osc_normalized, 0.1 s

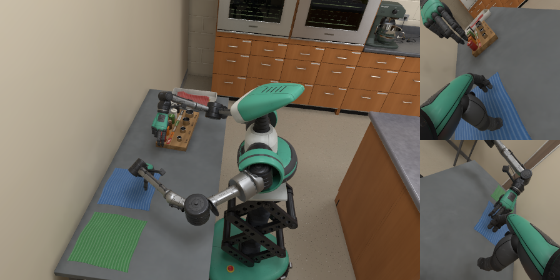R 528 -110 164, 4 1 -100, 1 100 1, 70, tips 15 5 124, 24 89 125, 6 89 125, -10 40 66, -21 39 60. L 555 108 65, 4 -1 -100, 0 100 -1, 70, tips 15 -4 124, 24 -89 125, 6 -89 125, -10 -40 66, -22 -39 60. Base. Camera 223 1144 1190, 4 -78 -62, -99 -10 7

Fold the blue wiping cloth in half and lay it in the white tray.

[0.000, 0.000, 0.000, 0.000, 0.000, 0.000, -0.45, 0.000, 0.000, 0.000, 0.000, 0.000, 0.000, 0.000, 0.000, 0.000, 0.000, 0.000, 0.000, 0.000, 0.000, 0.000, 0.006, 0.000, -0.064, 0.000, 0.000, 0.000, -0.45, 0.000, 0.000, 0.000, 0.000, 0.000, 0.000, 0.000, 0.000, 0.000, 0.000, 0.000, 0.000, 0.000, 0.000, 0.000, 0.000, 0.000, 0.000]
